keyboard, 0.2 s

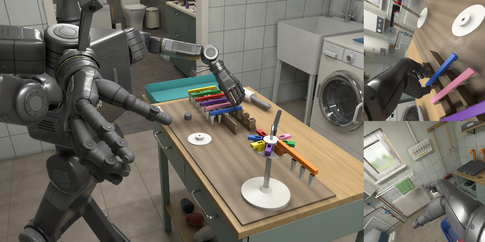R -50 217 368, 84 42 -34, -34 -8 -94, 96, tips 15 -12 123, 21 106 124, 4 106 125, -13 107 122, -28 104 102. L 199 627 1332, 39 91 12, -31 0 95, 28, tips 15 -25 124, 21 -68 126, 4 -68 126, -12 -69 122, -28 -71 109. Base. Camera 724, -1 47 88, 100 3 0

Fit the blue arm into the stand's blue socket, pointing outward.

L> d1 f8 s1 x8 thumb 1 -6 -1 index 0 4 -1 middle 0 2 -1 ring 0 4 0 little 0 4 0
